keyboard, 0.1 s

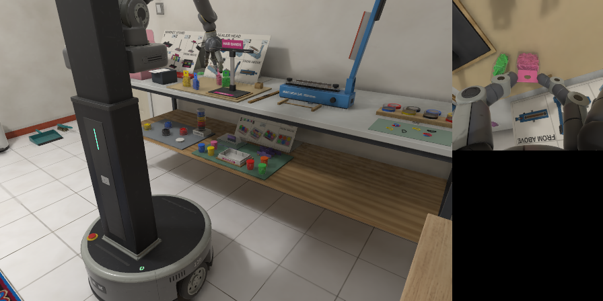R -49 327 1768, 18 98 3, -37 4 93, 31, tips 0 -29 176, 30 127 155, 0 26 179, -30 126 155. Base. Camera 1211, -1 43 90, 100 2 0

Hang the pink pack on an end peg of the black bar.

> r6 x15
